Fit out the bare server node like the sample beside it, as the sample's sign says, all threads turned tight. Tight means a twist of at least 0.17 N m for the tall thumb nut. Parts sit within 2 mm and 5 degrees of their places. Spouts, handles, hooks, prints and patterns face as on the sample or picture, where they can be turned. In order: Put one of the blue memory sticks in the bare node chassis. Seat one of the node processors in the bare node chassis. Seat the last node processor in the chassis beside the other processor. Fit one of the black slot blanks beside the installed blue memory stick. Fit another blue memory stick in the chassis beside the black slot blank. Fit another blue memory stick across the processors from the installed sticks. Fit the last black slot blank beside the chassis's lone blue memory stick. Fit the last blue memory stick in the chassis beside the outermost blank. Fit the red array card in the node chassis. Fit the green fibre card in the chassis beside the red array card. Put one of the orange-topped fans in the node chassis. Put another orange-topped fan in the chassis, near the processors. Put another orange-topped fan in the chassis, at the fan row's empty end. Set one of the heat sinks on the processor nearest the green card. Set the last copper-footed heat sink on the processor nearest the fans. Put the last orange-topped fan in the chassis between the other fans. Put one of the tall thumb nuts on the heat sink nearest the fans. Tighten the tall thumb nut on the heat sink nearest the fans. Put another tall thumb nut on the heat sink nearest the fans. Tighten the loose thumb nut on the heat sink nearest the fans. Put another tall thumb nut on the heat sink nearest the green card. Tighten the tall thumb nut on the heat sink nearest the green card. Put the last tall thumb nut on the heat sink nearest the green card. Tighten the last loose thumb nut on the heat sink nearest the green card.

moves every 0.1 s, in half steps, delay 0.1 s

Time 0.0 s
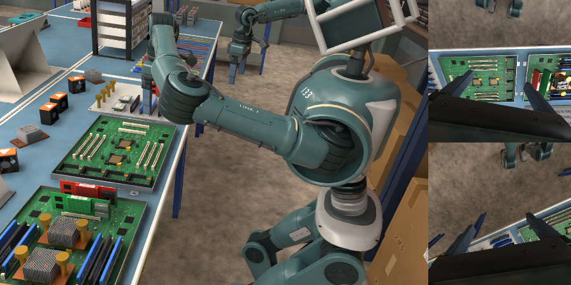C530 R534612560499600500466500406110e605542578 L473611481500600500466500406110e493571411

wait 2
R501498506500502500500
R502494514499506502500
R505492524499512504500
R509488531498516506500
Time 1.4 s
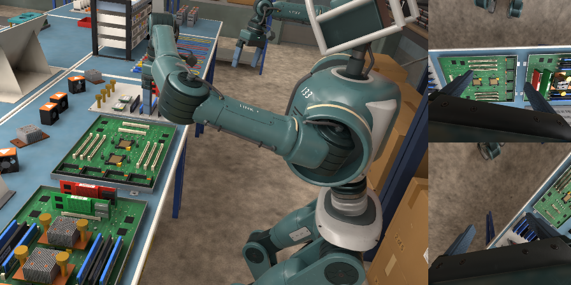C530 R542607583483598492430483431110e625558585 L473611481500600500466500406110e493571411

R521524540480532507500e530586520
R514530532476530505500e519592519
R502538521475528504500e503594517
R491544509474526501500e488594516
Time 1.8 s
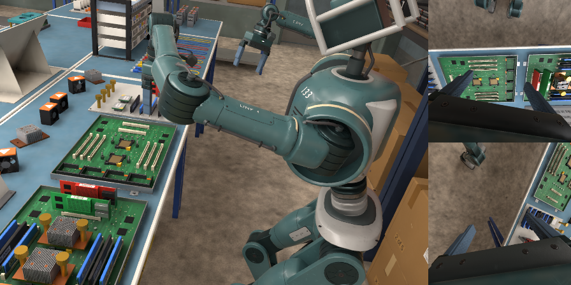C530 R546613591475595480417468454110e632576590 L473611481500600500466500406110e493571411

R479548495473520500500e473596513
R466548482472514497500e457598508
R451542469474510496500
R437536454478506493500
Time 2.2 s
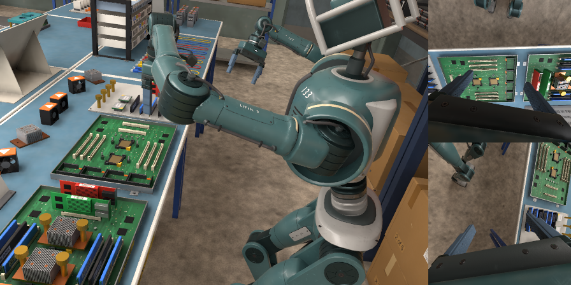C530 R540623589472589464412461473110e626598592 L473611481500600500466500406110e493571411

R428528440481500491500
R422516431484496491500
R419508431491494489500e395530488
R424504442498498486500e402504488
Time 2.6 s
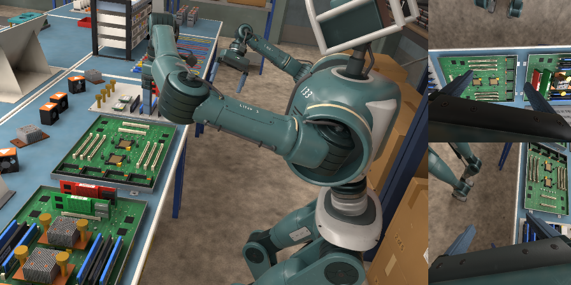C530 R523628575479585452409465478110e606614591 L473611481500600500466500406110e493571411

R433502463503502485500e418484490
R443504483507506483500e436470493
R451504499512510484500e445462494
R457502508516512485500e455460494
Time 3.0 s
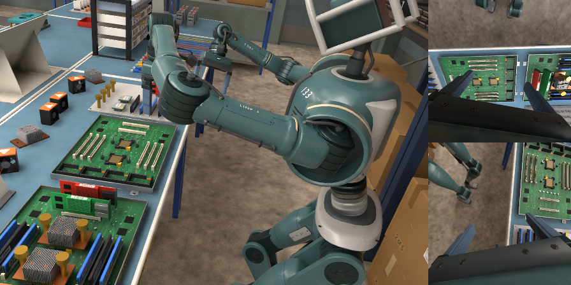C530 R508629568490590457404479479110e583609588 L473611481500600500466500406110e493571411

R463500513518514486500e459454495
R467496518519514487500e465452494
R471490523520514490500e468450494
R474486528521516491500e473452493
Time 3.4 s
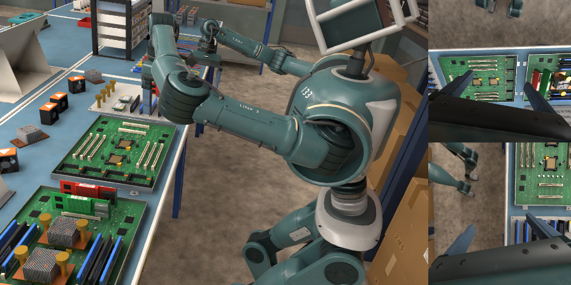C530 R500628572496596471401492488110e575598587 L473611481500600500466500406110e493571411

R478484531520516493500e474458491
R482482531519514494500e479460492
R485480531519514494500e484460491 Le500502500
R488478531518514496500e484462491
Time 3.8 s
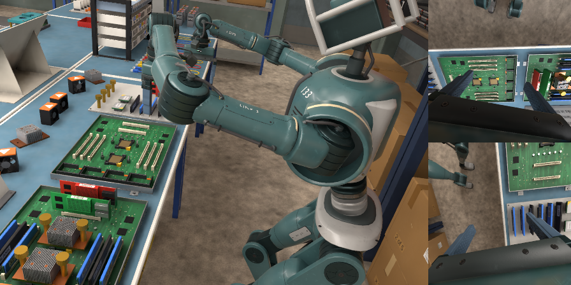C530 R496624579499599487400499499110e570589585 L473611481500600500466500406110e493571411

R492480529517512497500e490470493
R494482525514510498500e495472494
R495484521511508498500e499476494
R497486515508506499500e501482496
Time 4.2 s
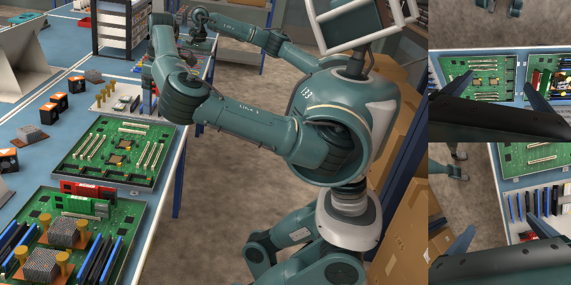C530 R495620584500600497400500507110e568583583 L473611481500600500466500406110e493571411

R499490512506504499500
R500496507503502500500
hold
hold
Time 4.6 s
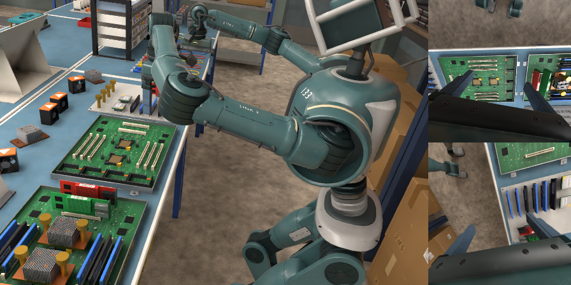C530 R495618586500600500400500509110e568581583 L473611481500600500466500406110e493572411

R496504502 L500500493
R491512506500500500460 L502502484500498500500
R484532508500500500460 L503502472
R479552512500500500460 L504504461500496500500
R474572516500500500460 L504506446
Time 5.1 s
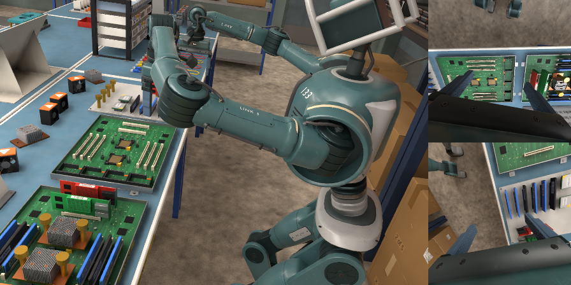C530 R492623587500600500400500509095e565584582 L474611476500600500467500405110e493572405

R473588517500502503460 L506506438500496500500
R474596516500502503460 L507506429500494500500
R478594513500500500460 L509506420498492499500
R484582508500500500460 L509506413498492499500
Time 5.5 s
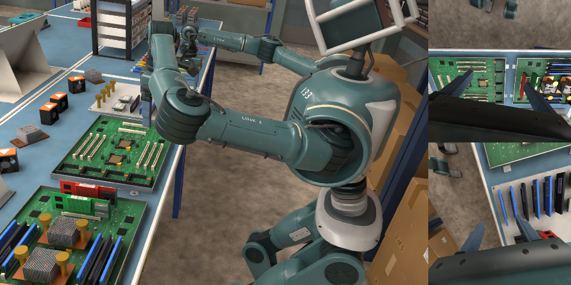C530 R487640590500600500400500510063e562590579 L475612464499600500471500404110e495574394

R491564506502500501466 L508508407501492498500e528508414
R496544505 L511508404501492498500
R499526502 L512508402500492500500
R500512500 L510508401498492499500
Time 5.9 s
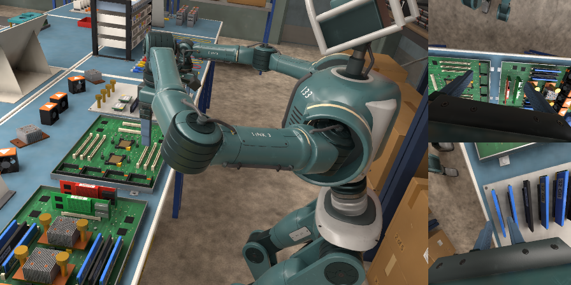C530 R484655592500600500400500510023e558597576 L477614441500600501478501403110e503577370

L510508401498492499500
L509508403498492499500
L508508407500492500500
L509508413500492500500
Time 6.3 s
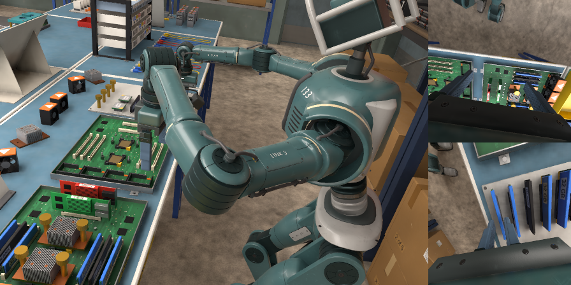C530 R484656592500600500400500510020e558597577 L479616422500600500483500401110e512581358

L509506417498492499500
L507506426498494499500
L507506433500494500500
L506504445500494500500
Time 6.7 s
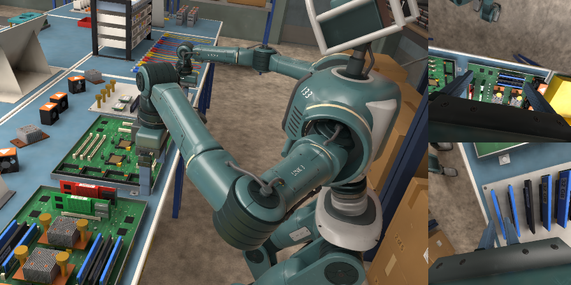C530 R484656592500600500400500510020e558597577 L481617404500600500488500401110e524585346

L503504455
L502504470
L503502480499498502500
hold
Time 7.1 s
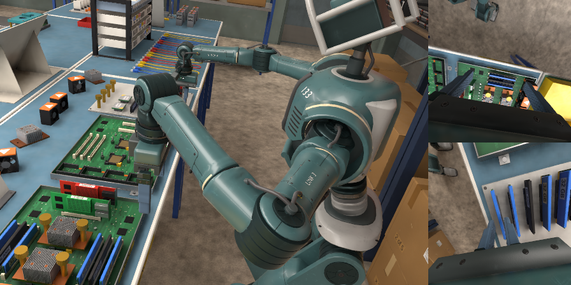C530 R484656592500600500400500510020e558597577 L483618394500600501491501400110e531587342

hold
hold
hold
R501506498
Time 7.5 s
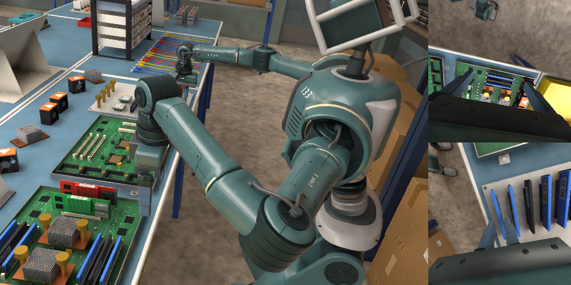C530 R484656592500600500400500510020e558597577 L483618393499600500492500400110e532587341

R500514497500498500500
R498522499
R498524499
R501524498
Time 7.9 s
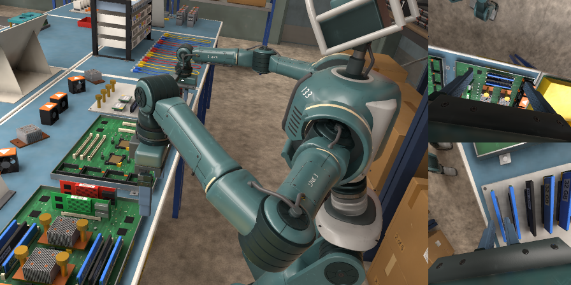C530 R484660591500600500400500509020e558599576 L483618393500600500492500400110e532587341

R500520500
R500516500
R500510500498500499480
hold
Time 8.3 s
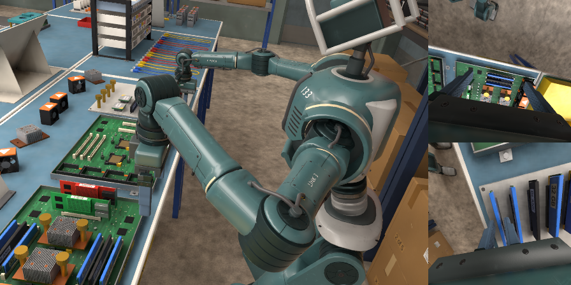C530 R484663591500600500400500509020e558600576 L483618393500600500492500400110e532587341

R500502500
hold
R500500500
R500492500
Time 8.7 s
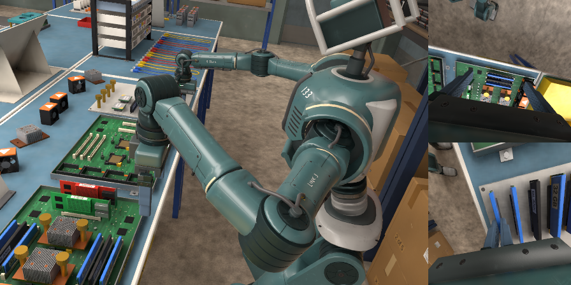C530 R484664591500600499400500509006e557601575 L483618393499600500492500400110e532587341

R500480497
R497468480
R495460459
R491464431
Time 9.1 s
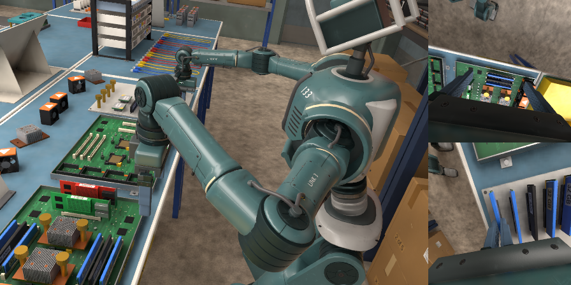C530 R484659588500600500400500509006e558599576 L483618393500600500492500400110e532587341

R488472405
R485480388
R483484384
R484488382
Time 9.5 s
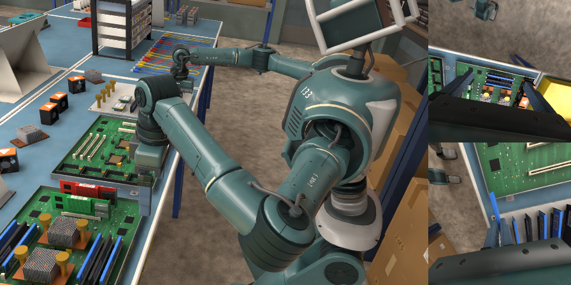C530 R481653567500600500400500509006e557597575 L483618393500600500492500400110e532587341

R484492382
R484494382
R484496382
R484500382
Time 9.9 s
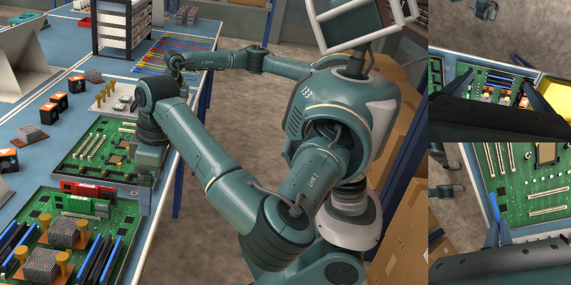C530 R478651541500600500400500509006e550596568 L483618393500600500492500400110e532587341

R483502384
R484506387
R485510395
R488514412
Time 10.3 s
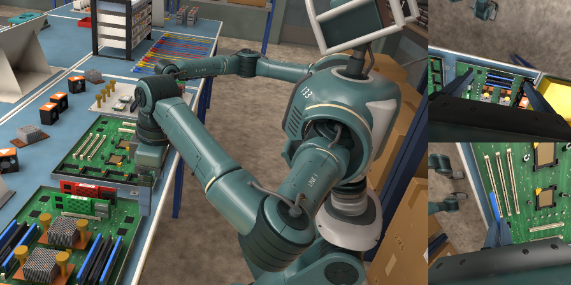C530 R474652516500600500400500509006e541597556 L483618393500600500492500400110e532587341

R491516431
R494518461
R499518484
L500500500
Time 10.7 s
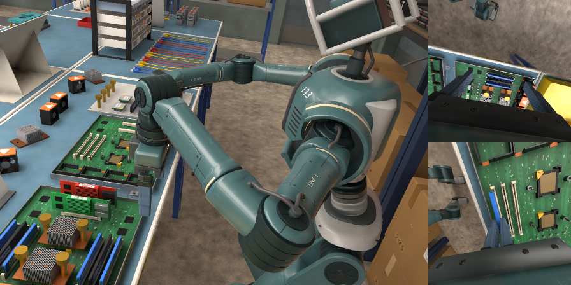C530 R472656504500600500400500509006e536599545 L483618393500600500492500400110e532587341

R500502500
hold
hold
R499508502
R500516503
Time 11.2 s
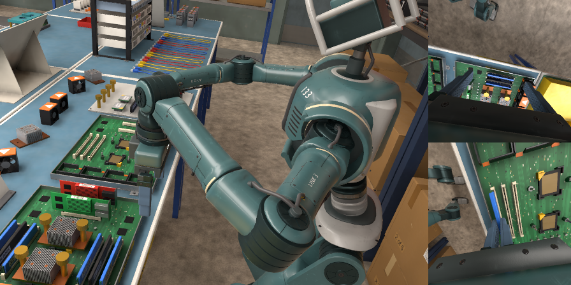C530 R472657503500600500400500509006e536599545 L483618393500600500492500400110e532587341

R500518503
R499516502
R500514500
R500516500
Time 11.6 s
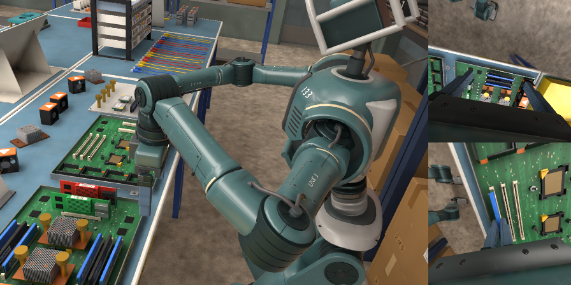C530 R472660504500600500400500509006e536601545 L483618393499600500492500400110e532587341

R502520501
R500518500
R500518500
hold
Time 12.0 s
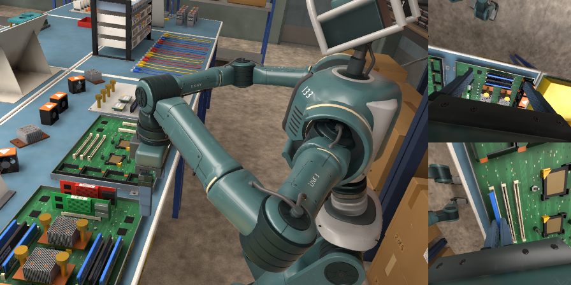C530 R473662504499600500400499509006e536602544 L483618393499600500492500400110e532587341

hold
R500526500
R500534500
R499540502
R499546502501500498500
R500544500
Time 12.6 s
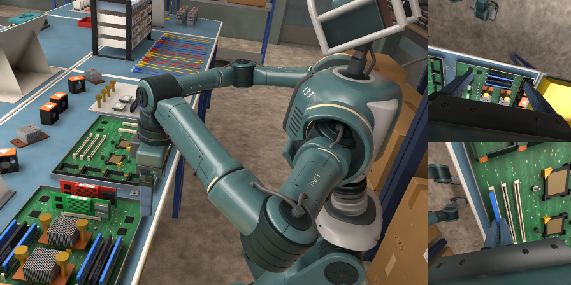C530 R472663504499600500400499509006e536603544 L483618393499600500492500400110e532587341

R500546500 L494502501500500497500
hold
R502544501
R500534500
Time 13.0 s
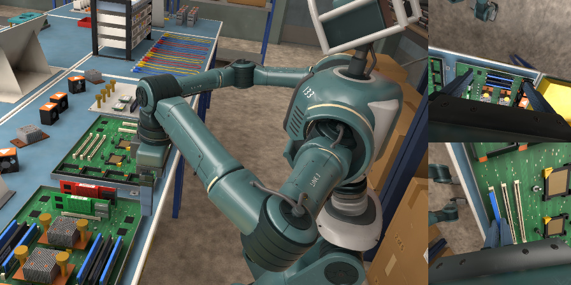C530 R472663504499600500400499509006e536603544 L483618393500600500492500400110e532587341

R500522500
R500508500
R500496500
R500492500
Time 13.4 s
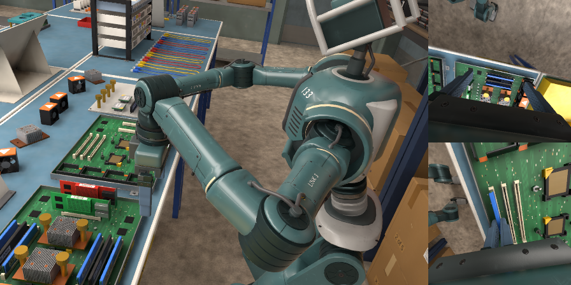C530 R472663504500600500400500509006e536603544 L483618393500600500492500400110e532587341

hold
hold
hold
R500492500502500501510
R500492500502500501508
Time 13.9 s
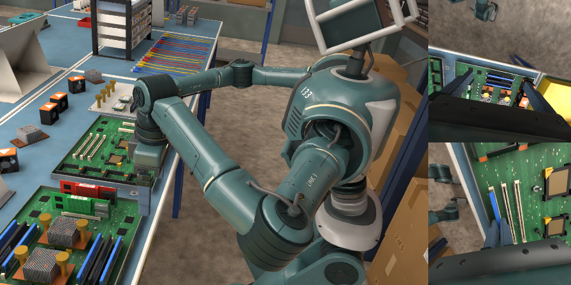C530 R472663504500600500400500509006e536602544 L483618393500600500492500400110e531587341

hold
hold
R500500500
R500490500
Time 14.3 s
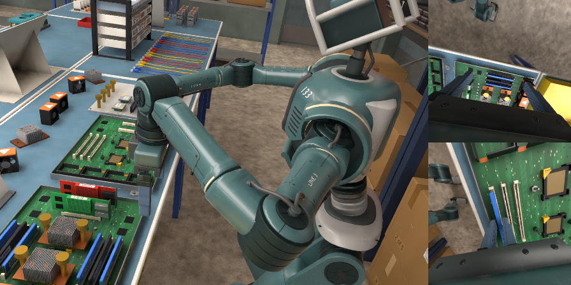C530 R472662504499600501400499509014e536602544 L483618393500600500492500400110e532587341

R500478500
R499454502
R499434502
R500426500
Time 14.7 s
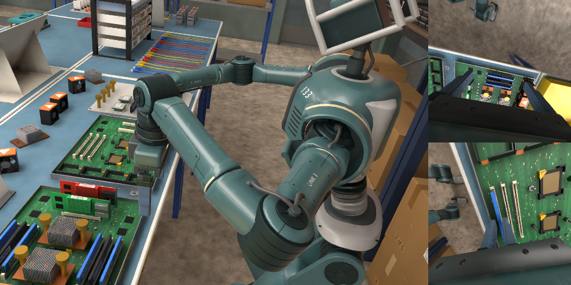C530 R472656504499600501400499509014e536599545 L483618393500600500492500400110e532587341

R500428500
R500446500
R500468500
R500486500
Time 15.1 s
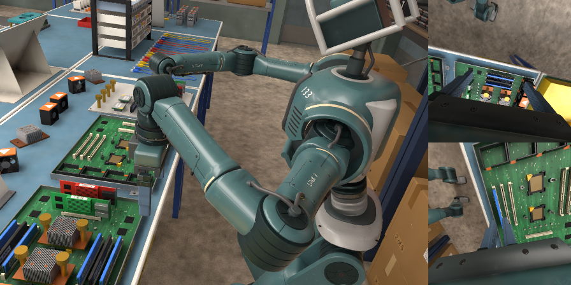C530 R472641504499600501400499509014e536591545 L483618393500600500492500400110e532587341

hold
hold
B501500501
B506498508
B517494521
